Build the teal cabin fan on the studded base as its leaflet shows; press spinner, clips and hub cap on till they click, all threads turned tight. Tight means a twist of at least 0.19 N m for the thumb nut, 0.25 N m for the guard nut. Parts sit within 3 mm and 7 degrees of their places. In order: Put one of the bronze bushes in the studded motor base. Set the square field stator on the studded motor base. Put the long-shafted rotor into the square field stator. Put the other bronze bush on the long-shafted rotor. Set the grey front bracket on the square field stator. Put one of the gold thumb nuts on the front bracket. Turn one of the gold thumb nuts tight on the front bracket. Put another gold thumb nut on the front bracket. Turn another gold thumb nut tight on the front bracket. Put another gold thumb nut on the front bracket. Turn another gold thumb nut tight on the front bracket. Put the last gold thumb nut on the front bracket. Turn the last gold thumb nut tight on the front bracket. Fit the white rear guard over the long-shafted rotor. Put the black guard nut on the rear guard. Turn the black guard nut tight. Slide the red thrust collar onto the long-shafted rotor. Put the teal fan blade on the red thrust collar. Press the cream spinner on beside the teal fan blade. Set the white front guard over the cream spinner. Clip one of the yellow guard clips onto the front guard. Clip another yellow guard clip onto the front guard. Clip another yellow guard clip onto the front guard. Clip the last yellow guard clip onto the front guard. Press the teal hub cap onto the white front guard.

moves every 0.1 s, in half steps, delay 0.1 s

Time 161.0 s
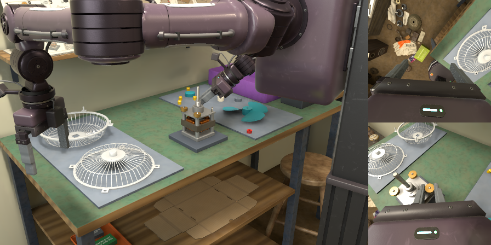C524 R509617556426567506508500600022e620534587 L424601429500600500528500596110e475521377

hold
R502498499500500494500
R501500496499500483500
R499500498497500476500
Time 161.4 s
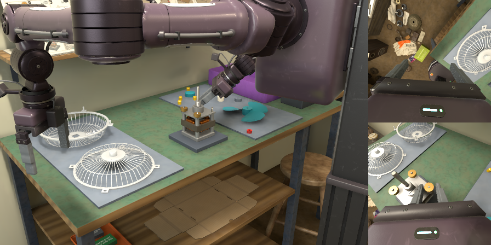C524 R510618556427569506508500600031e620533587 L424601429500600500528500596110e475521377

R500502500496500470500
R502502501497500466500
R504500499499500466500
R504500499497500468500
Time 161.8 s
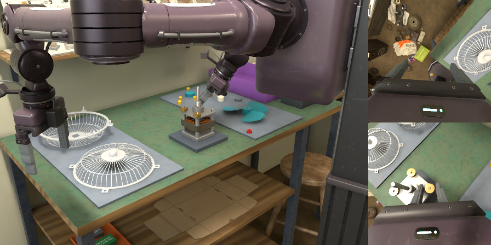C524 R509618556444583504508501600031e609530589 L424601429500600500528500596110e475521377

R504500499497500468500
R504500499497500466500
R504500499497500466500
R504500499497500466500
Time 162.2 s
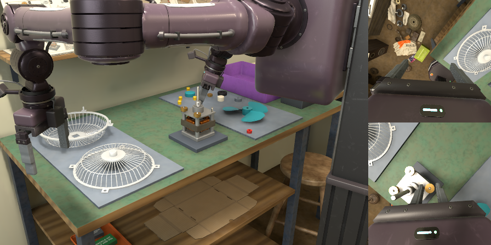C524 R510618556466594502508501600031e594526590 L424601429500600500528500596110e475521377

R504498499499498468500
R504496499498498470500
R506498502498500472500
R504498501498500479500
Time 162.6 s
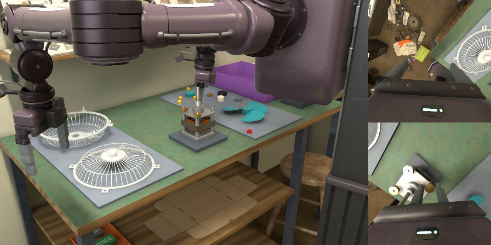C524 R510618556490600500508500600031e579523587 L424601429500600500528500596110e475521377

R504498499
R504498499501500498500
hold
hold
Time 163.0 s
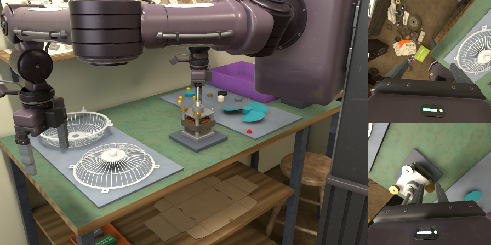C524 R511618555500600500508500600031e573522585 L424601429500600500528500596110e475521377

R502500501500458500500
R502500501500414500500
R502498501499400502500
R504498501499400502500e492478493
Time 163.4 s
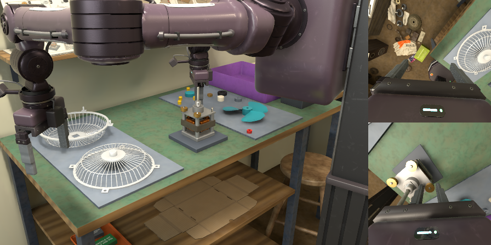C524 R510618556500600500476500597031e573521585 L424601429500600500528500596110e475521377

R504498501500400500500
R504498499500400500500
R502500499500400500500
R502500501499400502500
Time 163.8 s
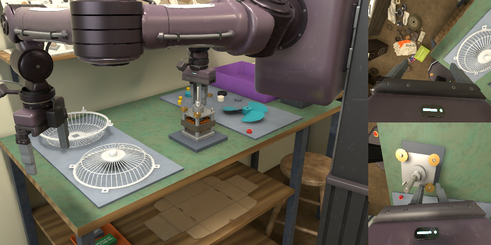C524 R511618556501600500415501552031e572517584 L424601429500600500528500596110e475521377

R504500501500400500500
R504498501500408500500e488478490
R502498501500444500500
R502498501500482500500
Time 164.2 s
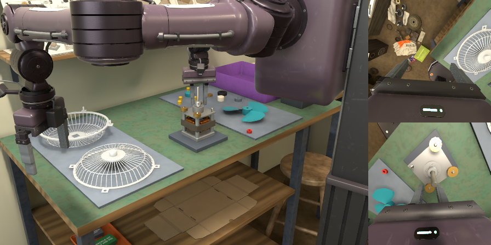C524 R511618556501600500402501480031e570512582 L424601429500600500528500596110e475521377

R504500501500498500500
R504500501500500500469
hold
hold
hold
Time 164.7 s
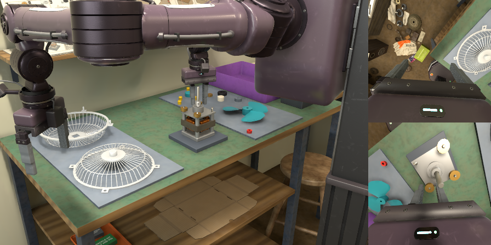C524 R511618556501600500404501472031e570512582 L424601429500600500528500596110e475521377

hold
hold
R502498501499508502500
R502498501499546502500
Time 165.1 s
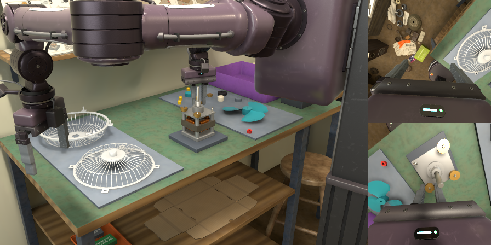C524 R511618556501600500404501473024e570512582 L424601429500600500528500596110e475521377

R502498501500588500500
R502498501500604500500
R502498501500606500500
R502498501500608500500e505518506
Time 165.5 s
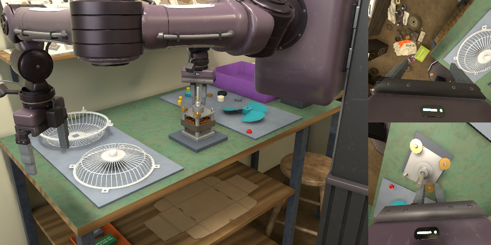C524 R511618556501600500407501537024e571515583 L424601429500600500528500596110e475521377

R502498501500608500500
R502498501500608500500
R502498501500608500500
R502498501500608500500e501516502
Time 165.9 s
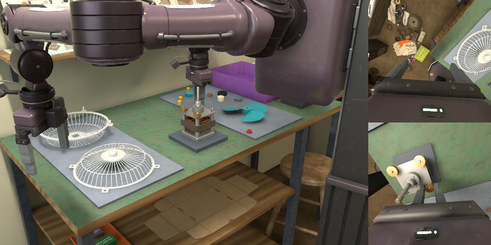C524 R510618556500600500465500594024e573520584 L424601429500600500528500596110e475521377

R502500499500608500500e496502499
R502500499500608500500e496496499
R502500499500606500500
R502500499500606500500e496504499
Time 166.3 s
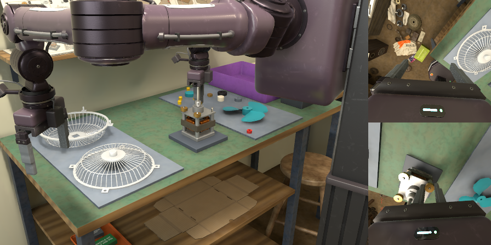C524 R510618556500600500546500589024e573522585 L424601429500600500528500596110e475521377

R502500499500608500500e496496499
R502500499500608500500
R502500499500608500500e494498498
R502500499500608500500
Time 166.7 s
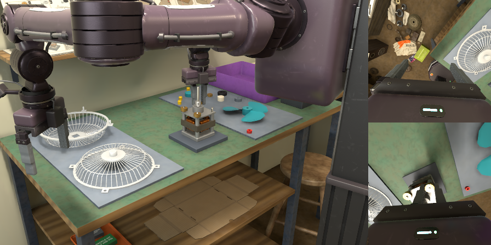C524 R511618556500600500597500526024e573523585 L424601429500600500528500596110e475521377

R502500499500606500500e496504499
R502500499498608499500e493492496
R502500501500608500500
R502500499500608500500e494504498
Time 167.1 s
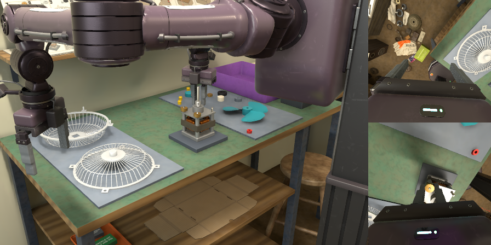C524 R511618556500600501584500446024e573521585 L424601429500600500528500596110e475521377

R502500501500608500500e494498498
R502500501499608502500
R502500501499608502500e500500500
R502500501500608500500e496494499
